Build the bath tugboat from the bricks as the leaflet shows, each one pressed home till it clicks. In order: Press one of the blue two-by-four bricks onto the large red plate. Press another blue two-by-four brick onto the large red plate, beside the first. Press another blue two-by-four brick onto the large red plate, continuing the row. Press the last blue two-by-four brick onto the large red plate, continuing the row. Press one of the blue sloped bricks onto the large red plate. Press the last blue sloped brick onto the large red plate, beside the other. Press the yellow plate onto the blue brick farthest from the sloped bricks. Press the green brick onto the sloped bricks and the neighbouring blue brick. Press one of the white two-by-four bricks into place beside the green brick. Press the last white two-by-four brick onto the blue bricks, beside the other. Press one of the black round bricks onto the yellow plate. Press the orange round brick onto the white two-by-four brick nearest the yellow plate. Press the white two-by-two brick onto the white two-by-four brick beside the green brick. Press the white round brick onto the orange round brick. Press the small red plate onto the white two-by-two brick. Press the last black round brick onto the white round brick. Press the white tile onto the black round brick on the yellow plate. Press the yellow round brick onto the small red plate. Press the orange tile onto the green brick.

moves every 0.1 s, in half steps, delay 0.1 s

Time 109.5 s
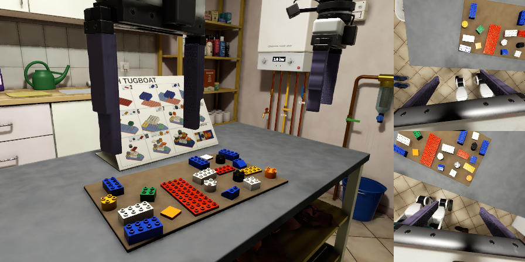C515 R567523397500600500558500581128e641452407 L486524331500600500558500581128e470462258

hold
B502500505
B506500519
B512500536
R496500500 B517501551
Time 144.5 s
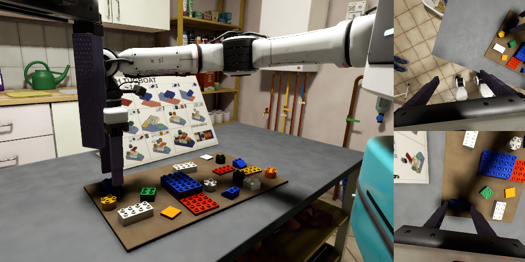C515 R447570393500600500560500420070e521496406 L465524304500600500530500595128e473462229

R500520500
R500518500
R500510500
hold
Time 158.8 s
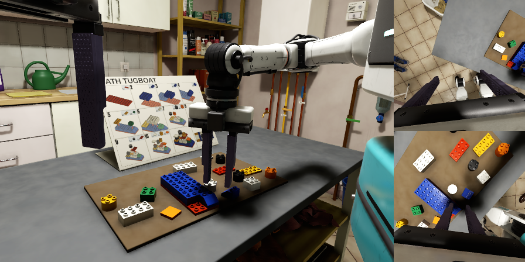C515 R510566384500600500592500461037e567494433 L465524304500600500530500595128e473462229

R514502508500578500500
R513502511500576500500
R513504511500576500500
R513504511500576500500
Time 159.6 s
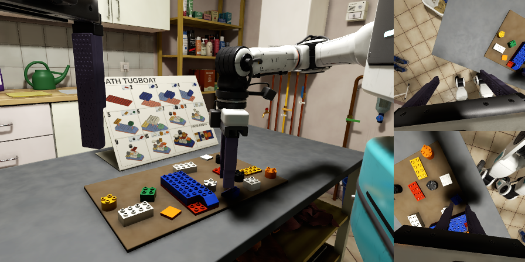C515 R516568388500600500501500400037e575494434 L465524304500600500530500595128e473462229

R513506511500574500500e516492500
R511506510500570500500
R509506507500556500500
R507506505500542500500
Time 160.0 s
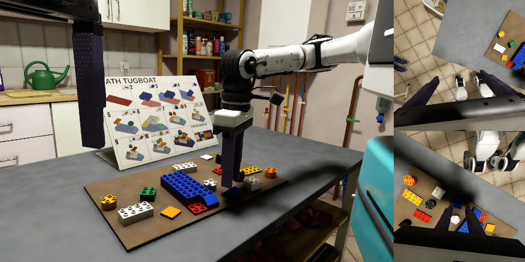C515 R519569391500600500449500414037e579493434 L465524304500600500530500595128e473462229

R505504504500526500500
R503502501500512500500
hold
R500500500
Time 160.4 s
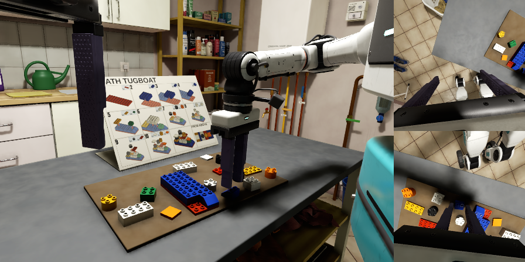C515 R520570391500600500436500423037e581494434 L465524304500600500530500595128e473462229

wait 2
R500510500
R500520500
R500518500
R500510500
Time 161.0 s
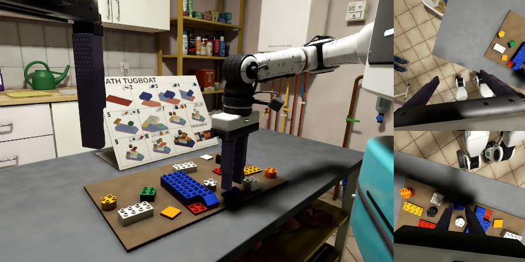C515 R519572391500600500436500423037e581494434 L465524304500600500530500595128e473462229

hold
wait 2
R500500500500500500463
hold
hold
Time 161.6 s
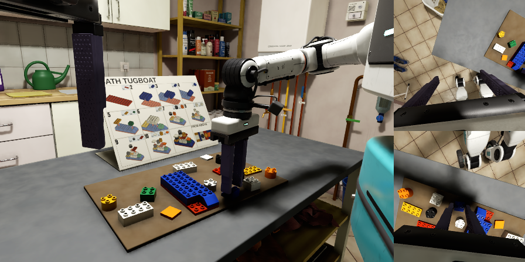C515 R519573391500600500436500423037e581495434 L465524304500600500530500595128e473462229

hold
hold
hold
R497490499500498500500
R496476498500492500500
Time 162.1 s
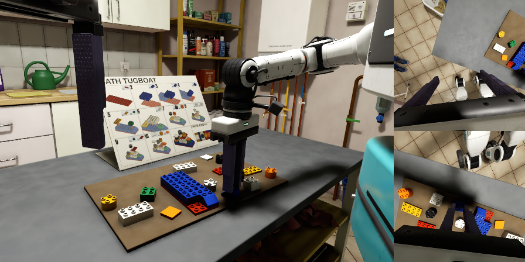C515 R519573391500600500436500423024e581495434 L465524304500600500530500595128e473462229

R494464494502476499500
R489460490500454500500
R484462489500438500500
R483466487500430500500
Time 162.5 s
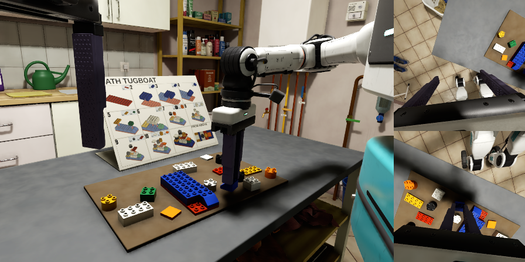C515 R518566390500600500452500413024e579493434 L465524304500600500530500595128e473462229

R481470483500426500500
R481476483499424498500e469492499
R479484484500424500500e468490498
R479490484500424500500
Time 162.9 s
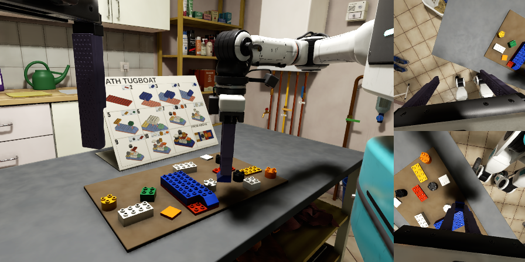C515 R514560387500600500505500400024e573492434 L465524304500600500530500595128e473462229

R481492483500424500500
R481494483500424500500
R480498486500424500500
R480502486500424500500
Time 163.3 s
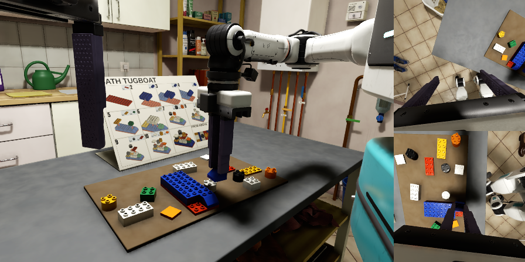C515 R510558383500600500558500419024e566492433 L465524304500600500530500595128e473462229

R481504483500424500500
R481504483500424500500
R481506483500422500500e476498495
R479508484498422501500
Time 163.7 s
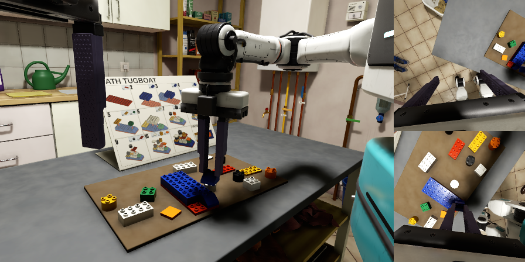C515 R506558380500600500593500463024e560493431 L465524304500600500530500595128e473462229

R480510486500424500500
R482514485500424500500
R482516485500430500500
R483518487500438500500
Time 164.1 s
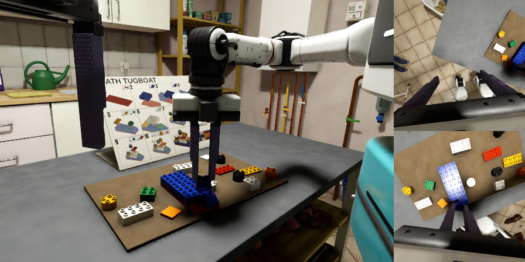C515 R501560376500600500598500521024e554494430 L465524304500600500530500595128e473462229

R487524489501450502500
R491530493500466500500
R497526495500480500500
R497516499
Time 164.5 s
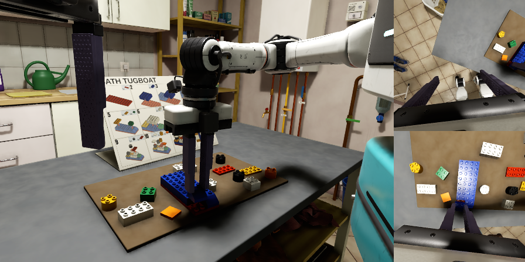C515 R499565374500600500585500553024e550496428 L465524304500600500530500595128e473462229

R500508500500498500500
hold
hold
R500500500
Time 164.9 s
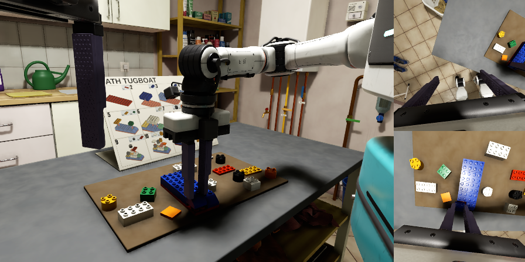C515 R498568374500600500581500558024e550497428 L465524304500600500530500595128e473462229

hold
R499504503
R501512509
R502514511
R504510507
R505506504
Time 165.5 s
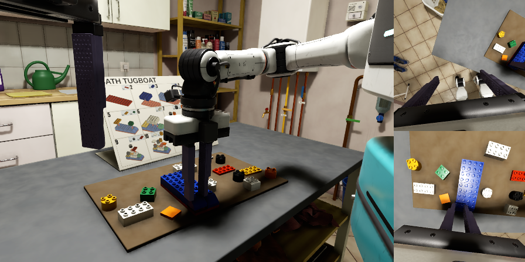C515 R498570375500600500581500558024e551498428 L465524304500600500530500595128e473462229

R503504505
R499500503
R496502498
hold
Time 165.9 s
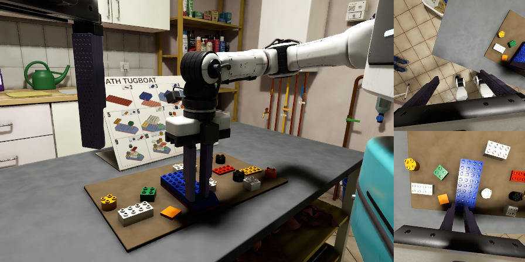C515 R499571376500600500581500558024e552498428 L465524304500600500530500595128e473462229

R498504497
R499504498
hold
R499504498498498501500
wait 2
R499504498498500501510
R499504498498500501508
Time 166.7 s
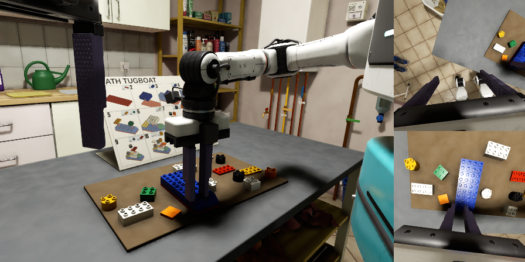C515 R499571376501600501581499559024e552498428 L465524304500600500530500595128e473462229

hold
hold
R502498499
R502486499e501486502
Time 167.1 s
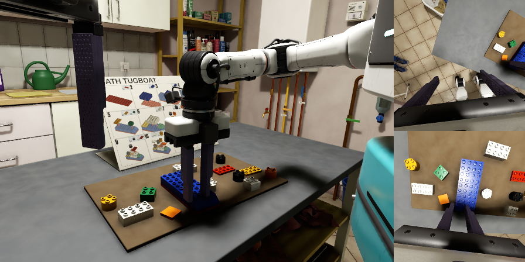C515 R499571376500600500581499558032e552498428 L465524304500600500530500595128e473462229

R500482500500500500477
R497490502
R498502501
R498504501
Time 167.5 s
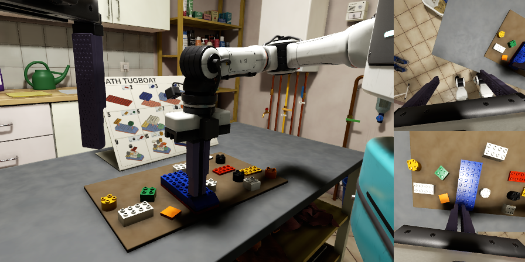C515 R499568376500600500581499559009e552496428 L465524304500600500530500595128e473462229

R500504500
R500506500
R500510500
R500514500
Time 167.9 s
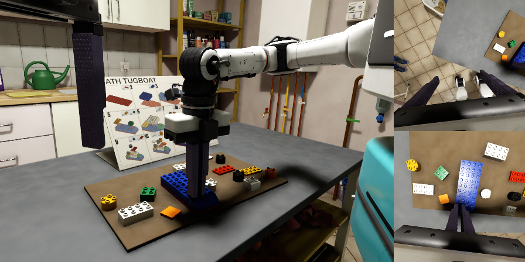C515 R499569376500600500581500559009e552496428 L465524304500600500530500595128e473462229

R500520500
R502528499
R500528500
hold
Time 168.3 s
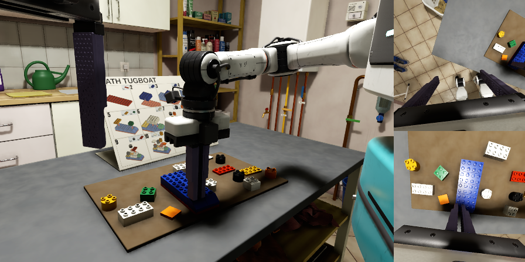C515 R499571376500600501581500559009e552497428 L465524304500600500530500595128e473462229

hold
R500516500
R500504500
R500494500
R505484504498500501540
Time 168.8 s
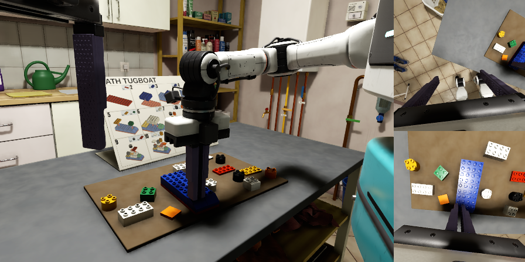C515 R499571376500600500581499559008e551497428 L465525304500600500530500595128e473462229

R516478519499500503540
R529482538500500500540
R544488560500502500540
R558490575500502500527
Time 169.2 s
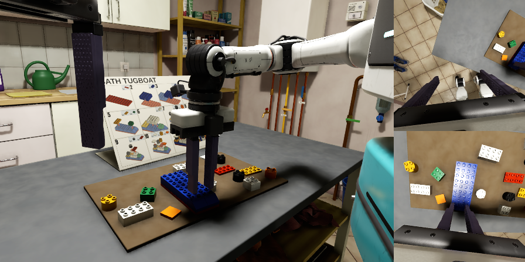C515 R502567380500600500581500559043e557495431 L465524304500600500530500595128e473462229

R565492583
R567494586500502500500
R567498586
R566502584501502497500
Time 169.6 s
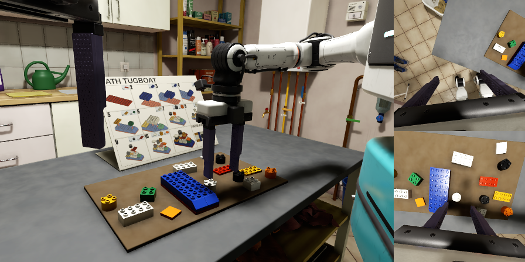C515 R515565398499600500582501557070e581492434 L465524304500600500530500595128e473462229

R566504584
R565508583502502499500
R558512575
R550518566500502500500
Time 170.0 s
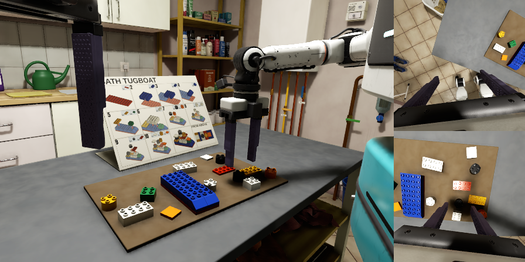C515 R529566416500600500583500556070e602489431 L465524304500600500530500595128e473462229

R536526546
R522530529
R508524514
R503514505
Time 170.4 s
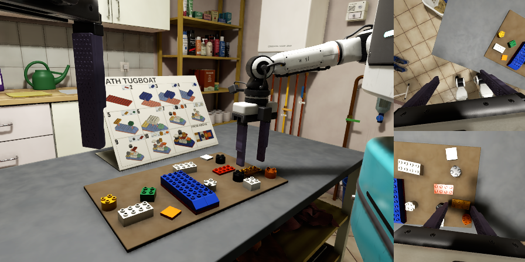C515 R537571427499600499583501556070e611487428 L465524304500600500530500595128e473462229

hold
hold
hold
R499510498
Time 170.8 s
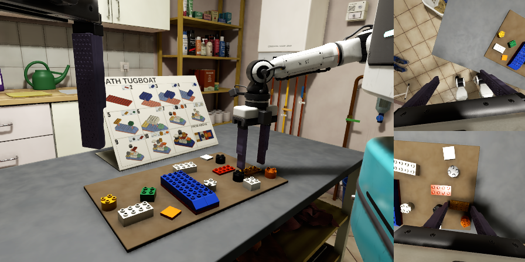C515 R538573428500600500583500556070e611487428 L465524304500600500530500595128e473462229

R499520498
R500518500
R500510500
hold
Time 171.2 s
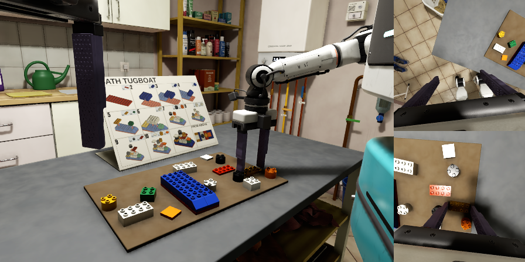C515 R537576428500600500583500556070e610487429 L465524304500600500530500595128e473462229

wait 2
R500500500500502500460
R500500500500502500460
R500500500500500500460
hold
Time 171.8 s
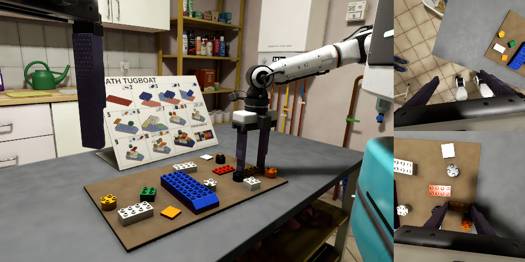C515 R538576427500600500584500555070e610487429 L465524304500600500530500595128e473462229

R500500500500500500460
R501500502502500499490
R501492502502500499490
R500480500500500500490
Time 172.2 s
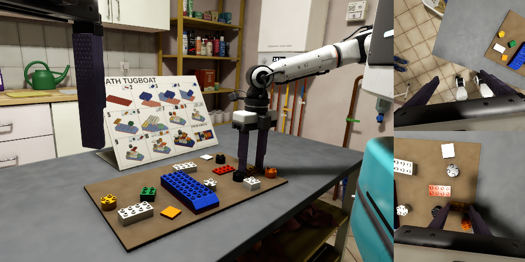C515 R538576428500600500583500555057e610487429 L465524304500600500530500595128e473462229

R494468497
R487462494
R466464485499498498500
R435468473
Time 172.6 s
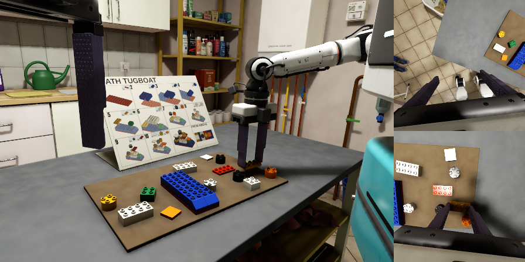C515 R536570427500600500584500555057e610487428 L465524304500600500530500595128e473462229

R410474460500498500500
R397484454500496500500e395518527
R393492452e386514518
R391498453501498502500e381510507
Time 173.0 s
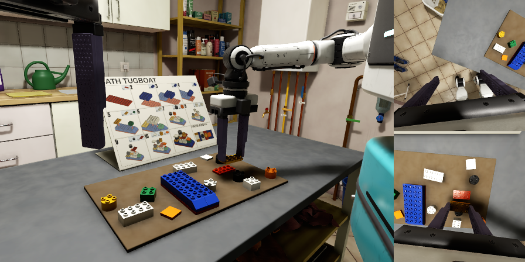C515 R519564419501600500582500557057e592491433 L465524304500600500530500595128e473462229

R391502453501498502500e385508498
R397504454499496503500
R410508460
R428510468501498502500
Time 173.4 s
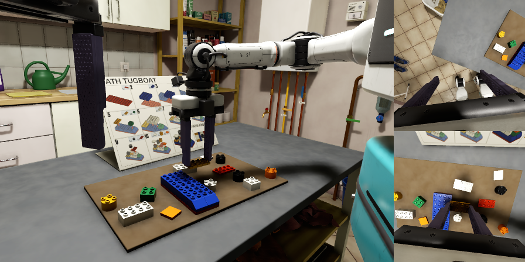C515 R496564409501600500581499559057e566493433 L465524304500600500530500595128e473462229

R453510479
R475510489
R491508496
R497502499
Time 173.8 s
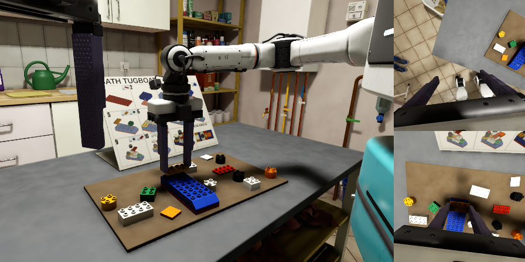C515 R485566404501600500581499559057e554494430 L465524304500600500530500595128e473462229

hold
hold
R500500500
R500502500
R499506498
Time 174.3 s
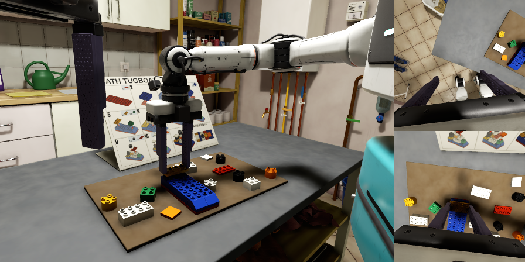C515 R484567403500600500581500559057e554495429 L465524304500600500530500595128e473462229

R501510497
R502510499
R502506503
R499504505
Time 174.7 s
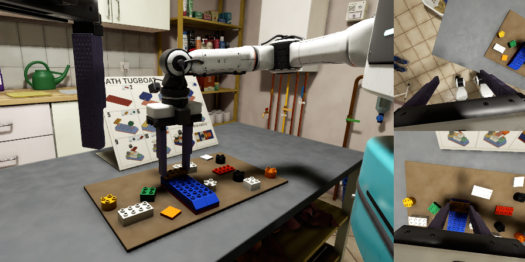C515 R484569403500600500580500559057e554495429 L465524304500600500530500595128e473462229

R498502504
R499502498
R501504495
R501518495
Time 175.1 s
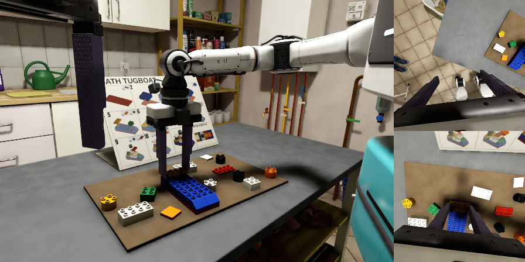C515 R484569404500600501581500559057e554495429 L465524304500600500530500595128e473462229

R502530499
R502532499
hold
R502526499
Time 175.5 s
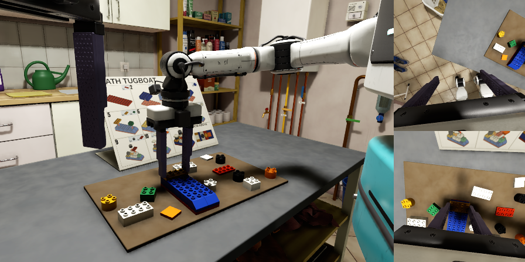C515 R484570403499600501581500559057e554496429 L465524304500600500530500595128e473462229

hold
R502524499
R502514499
R502502499497500499510
R502500499497500499509
hold
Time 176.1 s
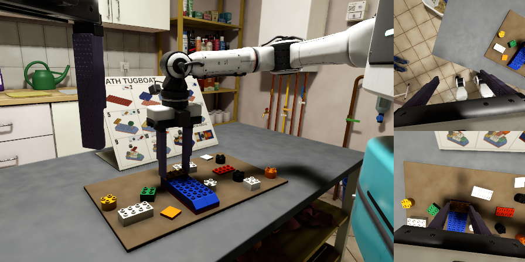C515 R484570403499600501581500559057e554496429 L465525304500600500530500595128e473462229

hold
R500496500
R499484498
R497474495500504500472
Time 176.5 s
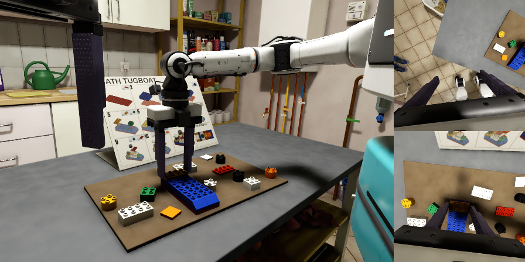C515 R484570403500600500581500559066e554496430 L465524304500600500530500595128e473462229

R486474480500520500500
R472480463500536500500
R457490446502552499500
R452502438502560499500
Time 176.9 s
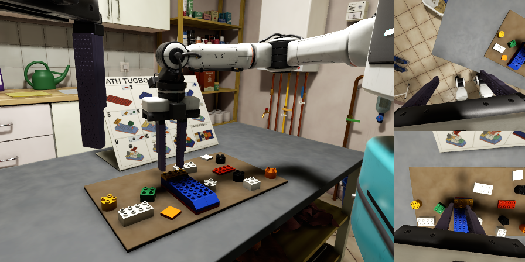C515 R481565399500600500588501547038e551495428 L465524304500600500530500595128e473462229

R457518442500556500500
R466530453498546501500e457508474
R478526471498528501500e474506483
R490514487501512502500
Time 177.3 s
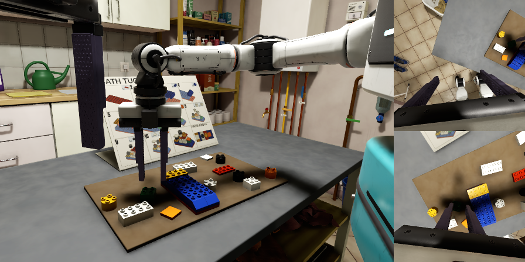C515 R472568387501600500600499508038e538496421 L465524304500600500530500595128e473462229

R497506495501504502500
R499502498
hold
hold
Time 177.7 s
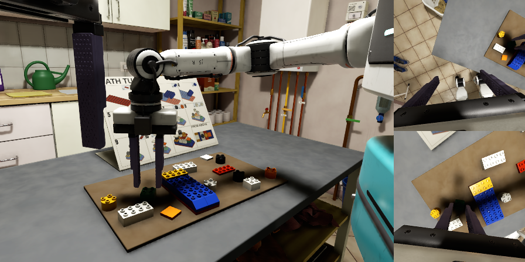C515 R471570385500600500600500503038e537497420 L465524304500600500530500595128e473462229

R500510500
R500520500
R501518502
R500510500
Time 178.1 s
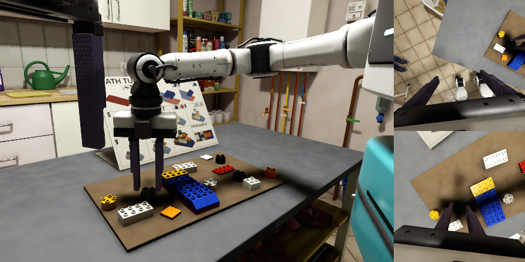C515 R471572385500600500600500503038e537498420 L465524304500600500530500595128e473462229

hold
hold
hold
R500500500500502500462
hold
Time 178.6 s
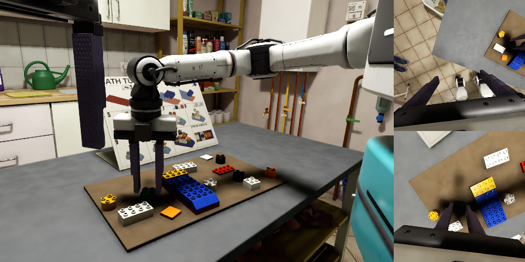C515 R471573385500600500600500503038e537498420 L465524304500600500530500595128e473462229

hold
hold
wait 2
R504490500500498500500
R511472498500494500500
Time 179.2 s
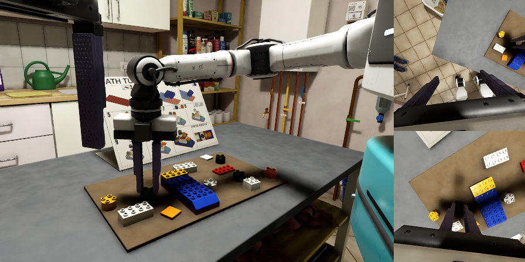C515 R471573385500600500600500502025e537498420 L465524304500600500530500595128e473462229

R524454498500484500500
R545444494499472498500
R564450490499464498500
R575468489499458498500
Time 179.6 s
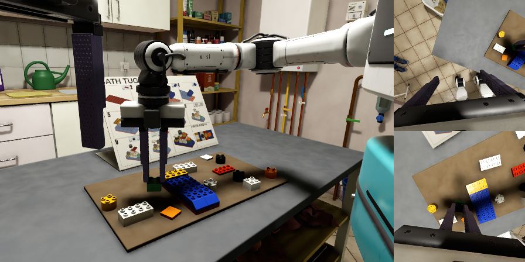C515 R476564384499600500599501514025e541495423 L465524304500600500530500595128e473462229

R576488488499454498500
R575502489499456498500
R566512489499462498500
R551516491501470497500
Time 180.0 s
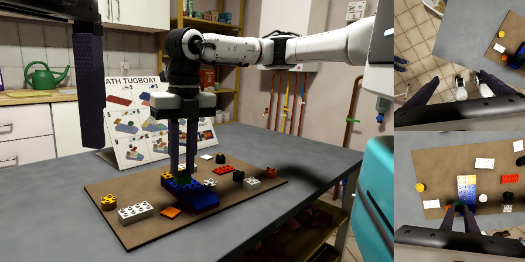C515 R492560382499600500589501545025e552493429 L465524304500600500530500595128e473462229

R534516494501480497500
R518512499499488498500
R507508500
hold
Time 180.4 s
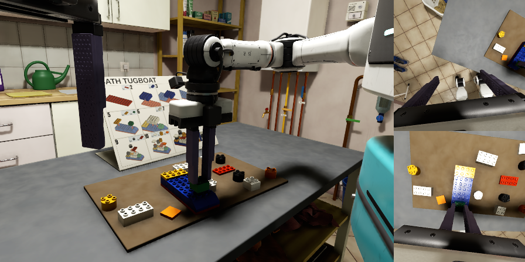C515 R500563381500600500580500560025e557494430 L465524304500600500530500595128e473462229

hold
R500500500
hold
R501502497
R500508496
R501512497
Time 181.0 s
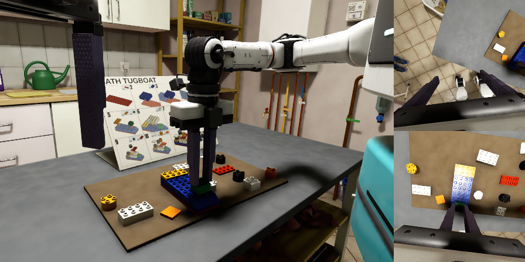C515 R501564381500600500580500560025e557495430 L465524304500600500530500595128e473462229

R501508502
R500504504
R499502505
R497502502
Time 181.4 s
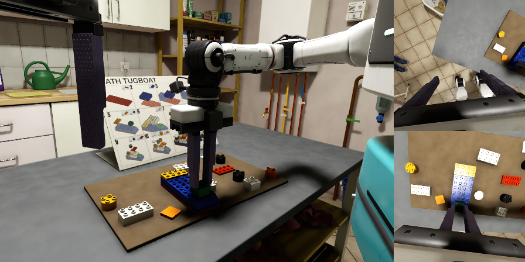C515 R501566381500600499580500560025e557495430 L465524304500600500530500595128e473462229

R500504496
R501510495
R501526497
R502532499
